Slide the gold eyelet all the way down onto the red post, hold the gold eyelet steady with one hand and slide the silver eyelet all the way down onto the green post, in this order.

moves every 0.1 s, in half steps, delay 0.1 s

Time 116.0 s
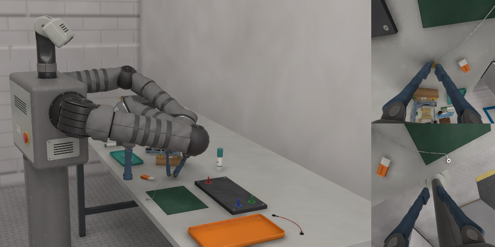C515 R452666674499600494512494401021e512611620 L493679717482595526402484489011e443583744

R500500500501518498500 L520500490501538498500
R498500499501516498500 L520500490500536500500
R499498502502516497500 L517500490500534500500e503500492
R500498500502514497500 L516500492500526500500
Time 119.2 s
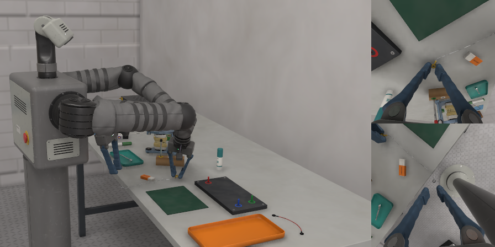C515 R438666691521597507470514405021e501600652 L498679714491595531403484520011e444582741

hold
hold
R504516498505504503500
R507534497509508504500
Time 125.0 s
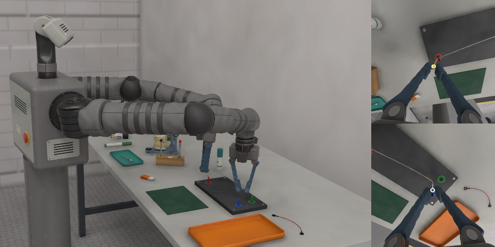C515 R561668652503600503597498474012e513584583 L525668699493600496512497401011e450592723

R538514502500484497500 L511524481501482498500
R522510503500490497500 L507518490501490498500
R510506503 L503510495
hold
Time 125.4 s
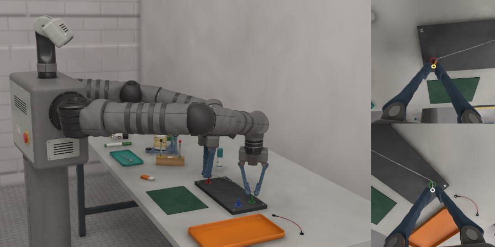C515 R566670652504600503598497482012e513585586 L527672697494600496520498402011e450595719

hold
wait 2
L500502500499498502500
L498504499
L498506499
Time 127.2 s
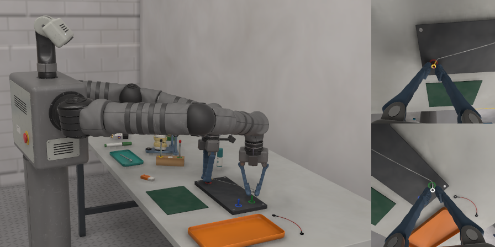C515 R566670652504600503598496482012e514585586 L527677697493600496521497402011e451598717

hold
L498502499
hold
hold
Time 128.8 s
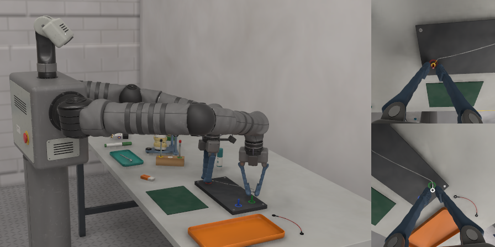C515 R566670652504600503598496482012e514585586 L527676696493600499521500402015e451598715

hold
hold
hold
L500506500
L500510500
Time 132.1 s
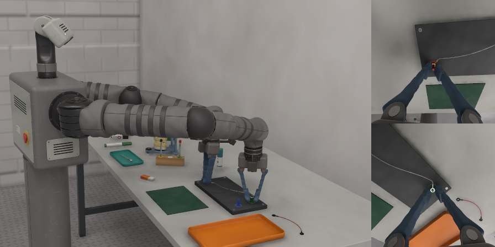C515 R566676652504600504598497482012e514589586 L527678697493600499521500402007e451599714

hold
hold
hold
R502496501
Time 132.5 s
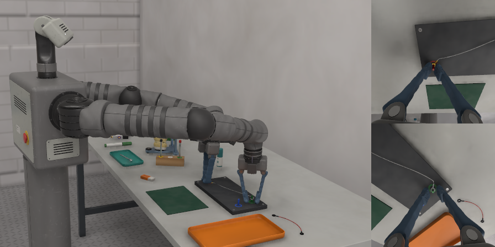C515 R566677652504600504598497482018e514589586 L527678697493600499521500402007e451599714

R502492501
R502490501497500505500
R500492500493500510500
hold
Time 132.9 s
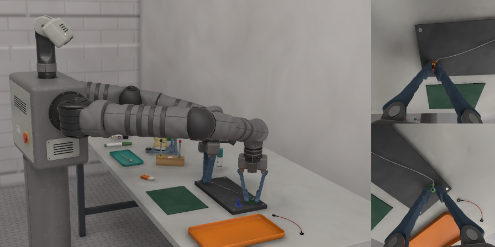C515 R566676652503600503598498482018e514588588 L527678697493600499521500402007e451599714

hold
hold
R502500501498498499491
hold
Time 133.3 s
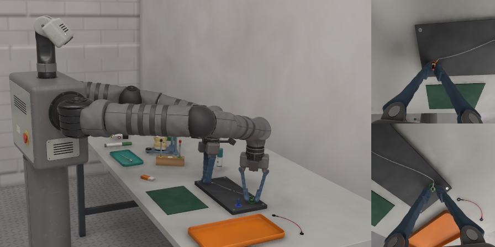C515 R566676652500600501598500482018e514588590 L527678697493600499521500402007e451599714

hold
hold
hold
hold
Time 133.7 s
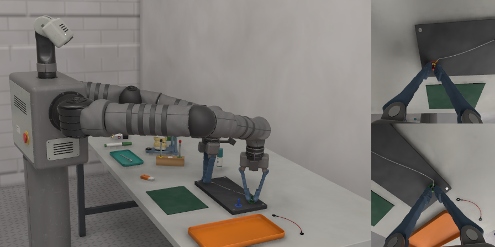C515 R566676652500600500599500483007e514588590 L527678697493600499521500402007e451599714

R500502500
R500506500
R500510500
R500512500
R500512500
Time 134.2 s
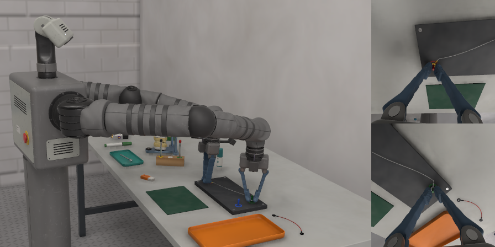C515 R566677652500600500599500483007e514589590 L527678697493600499521500402007e451599714

R500510500
R500508500
hold
R500506500
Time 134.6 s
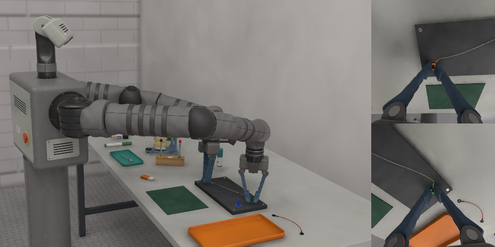C515 R566678652501600500599499483007e514589590 L527678697493600499521500402007e451599714

hold
hold
R500504500499500502513 L501504498500502500513
R500500500 L500500500
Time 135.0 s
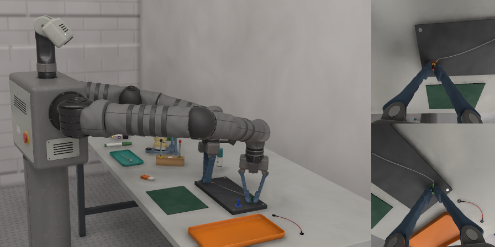C515 R566678652500600500599500483007e514589590 L527678697493600499521500402007e451599714

R500492500 L500492500
R500484500 L500484500
R500470500 L500470500
R498460499500500500520 L500460500498500499520
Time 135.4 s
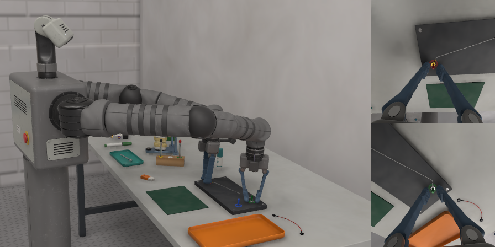C515 R566675652500600500599500483020e514588590 L527675697493600499520500402020e451597715

R494446498 L495446497
R489436495 L489434495
R481424492 L480426490
R475422487 L474422489e491450543
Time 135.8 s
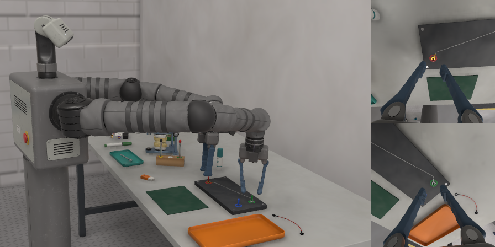C515 R564664651500600500599500483040e513582587 L525664696494600499520500402040e450589722

R474430489 L474430489
R480446490e491466479 L479446492
R489470495e494478488 L489470495
R495488497e498488496 L495486497
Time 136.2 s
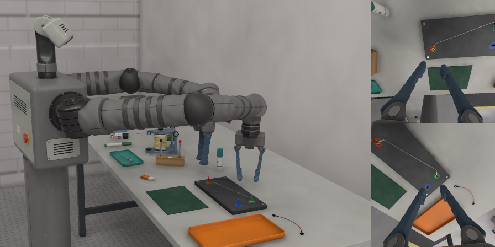C515 R560654649500600500599500483040e512576583 L521654694494600498520500402040e449583727

hold
R500500500
hold
hold
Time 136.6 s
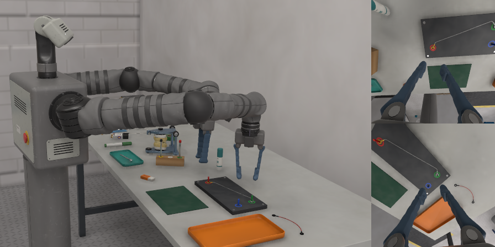C515 R560653649500600500599500483040e512575583 L521653694493600498520500402040e449582727

hold
hold
hold
hold
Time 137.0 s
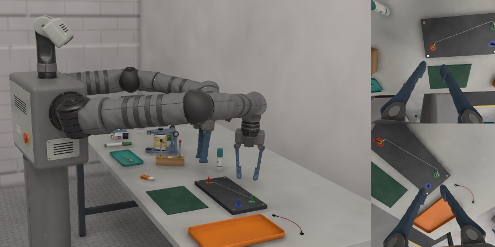C515 R560654649500600500599500483040e512575583 L521653694493600498520500402040e449582727

hold
hold
hold
hold
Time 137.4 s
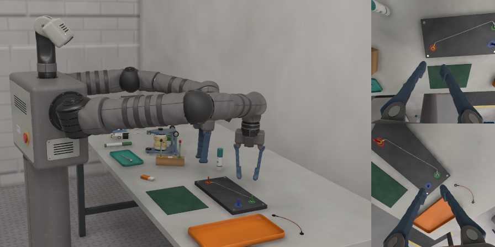C515 R560654649500600500599500483040e512575583 L521653694493600498520500402040e449582727

done
